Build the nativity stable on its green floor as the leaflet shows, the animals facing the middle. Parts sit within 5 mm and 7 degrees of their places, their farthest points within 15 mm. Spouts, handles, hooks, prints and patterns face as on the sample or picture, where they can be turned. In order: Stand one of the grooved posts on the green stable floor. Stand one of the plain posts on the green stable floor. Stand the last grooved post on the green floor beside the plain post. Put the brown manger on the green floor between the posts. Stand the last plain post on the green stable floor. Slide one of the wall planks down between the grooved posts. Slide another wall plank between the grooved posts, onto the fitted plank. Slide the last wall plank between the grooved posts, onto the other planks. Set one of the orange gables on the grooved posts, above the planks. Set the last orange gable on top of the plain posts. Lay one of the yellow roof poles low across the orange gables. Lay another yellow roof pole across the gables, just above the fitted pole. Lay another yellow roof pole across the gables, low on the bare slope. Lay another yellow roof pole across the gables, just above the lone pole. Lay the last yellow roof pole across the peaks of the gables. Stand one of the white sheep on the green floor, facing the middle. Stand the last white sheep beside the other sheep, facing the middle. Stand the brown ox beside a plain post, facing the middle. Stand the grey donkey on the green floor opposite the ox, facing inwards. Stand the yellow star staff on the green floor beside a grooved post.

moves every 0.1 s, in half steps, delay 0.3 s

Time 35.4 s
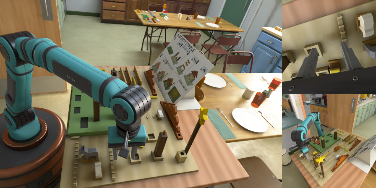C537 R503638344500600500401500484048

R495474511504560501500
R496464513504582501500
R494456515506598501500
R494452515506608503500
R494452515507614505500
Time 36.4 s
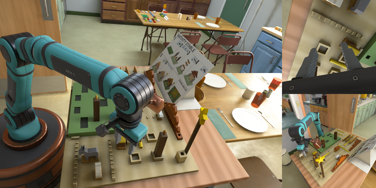C537 R502627347499600507432494574048

R494474517506616513500
R495480519506616513500
R493486519506616513500
R495494521506616515500
R493502521506616517500
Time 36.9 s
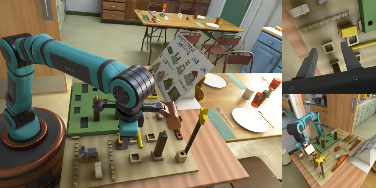C537 R501622350499599512510488599048

R495512523505616520500
R493524525505616520500
R494538529505614520500
R494552531505612522500
R495566533505602520500
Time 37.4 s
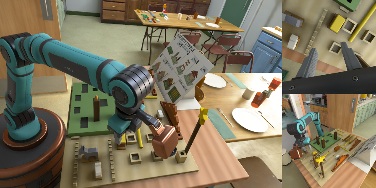C537 R501624354499598517576490564048

R496578533504588518500
R498584531502562514500
R498582527501536508500
R497568521
R496550517
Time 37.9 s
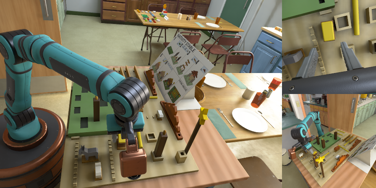C537 R500636359499598521599499513048

R497528510
R497514506
hold
hold
hold
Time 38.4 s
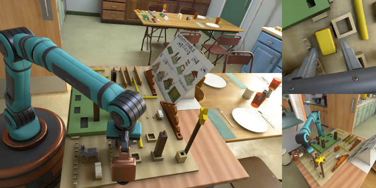C537 R500646362498598521600500506048

R498498502500500500460
R498498502500500500460
R498498502500500500460
R498496502500500500472
hold
hold
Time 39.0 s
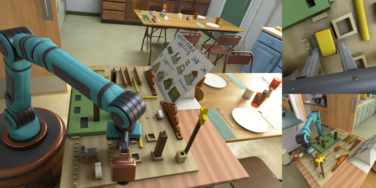C537 R500646362498598521600500506027

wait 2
R498486502
R498472502
R498448502
R495424507
R488396518
R480374533500498500500
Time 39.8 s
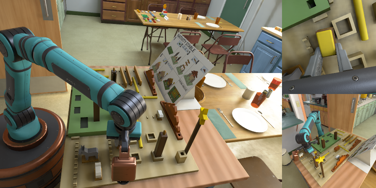C537 R500643362498598521600501506027

R469358553500496500500
R460354572500494500500
R448364592500492500500
R440380609500490500500
R436410622500490500500
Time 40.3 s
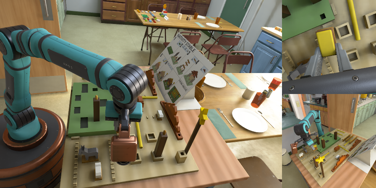C537 R497621368498598521600500507027

R435442630500490500500
R436482634502490500500
R438518634502490500500
R441558629502490500500
R446590621500490500500
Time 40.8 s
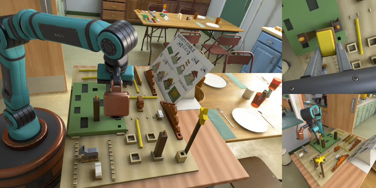C537 R486605390497598521599500513027

R454612605500490500500
R462622590
R471616567500494498500
R481602549
R488578530
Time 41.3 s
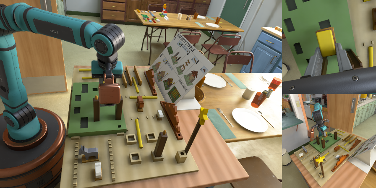C537 R477621412495598521598500520027

R493554519
R495530511
hold
hold
hold
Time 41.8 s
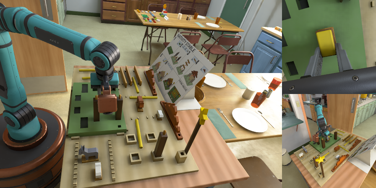C537 R475636418496598521598500521027

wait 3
R498498500
hold
hold
R501498490500498500500
R501498480
R504498473
R504498473500498500500
R501498482
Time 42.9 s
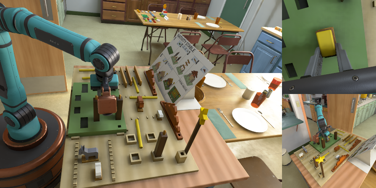C537 R475637416496598521598500522027

hold
hold
R498498498
hold
hold
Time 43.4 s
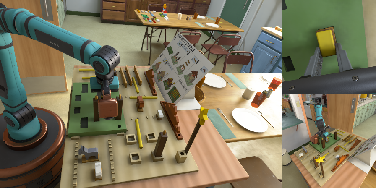C537 R475637413495598521597500523027

R498500502
R498504502498500498500
R498510502
R498512502
R498514502
R498512502
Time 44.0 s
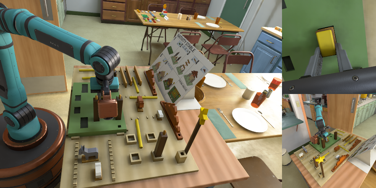C537 R475638413496598520597499523027

R498508502
hold
hold
R498500502500502500517
hold
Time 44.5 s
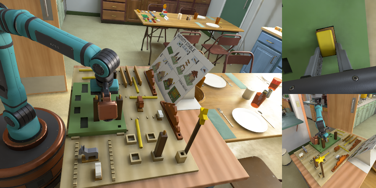C537 R475640413496598520597499523027

hold
hold
R498496500
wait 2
R498486498
R499470496
R501440490
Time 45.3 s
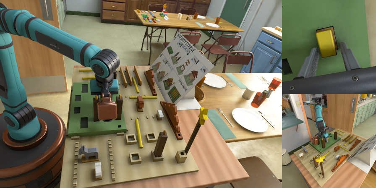C537 R475641413496598520598499522044

R506412483
R522386471498500500500
R543370460494500499500
R571370446490500497500
R596378432488500498500
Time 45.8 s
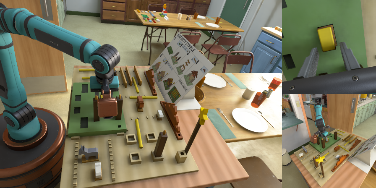C537 R476632412496598520598499522044

R614400418483500496500
R626420402479500497500
R628442389475500495500
R628460377471500494500
R625478370469502492500
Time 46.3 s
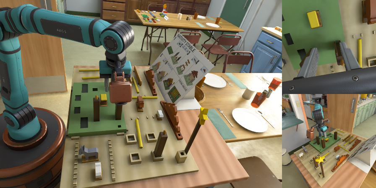C537 R491610399497599513598500522044

R625490366469502492500
R621502370469502492500
R618512379471500492500
R605520401475500493500
R588526423479500495500
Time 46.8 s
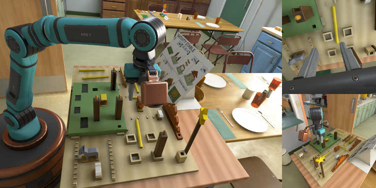C537 R517604373501600493598500521044

R562528451
R538528470
R516518488496500499500
hold
hold
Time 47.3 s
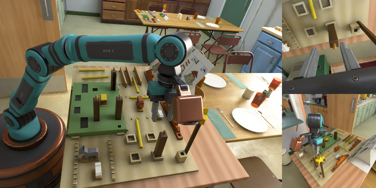C537 R533608359504598481598500521044

hold
hold
hold
R498506500500504500500
R499518496500506500500
R499542492500508500500
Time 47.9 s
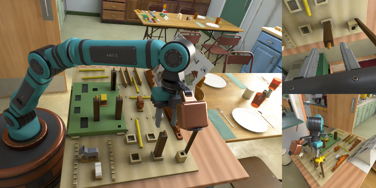C537 R534610358504598480598500521044

R500562488500508500500
R500574486
R500574486
R501560490
R501542494
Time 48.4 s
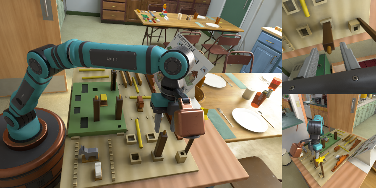C537 R534620356503598480599500516044

R500524498
hold
hold
hold
hold
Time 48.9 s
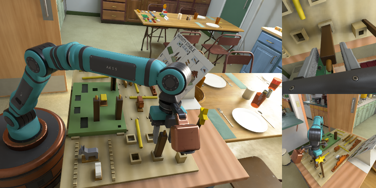C537 R535627354503598480599500516044

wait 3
R496494503
hold
hold
R498496502500502498460
R498498502500502500460
R498498502500500500466
hold
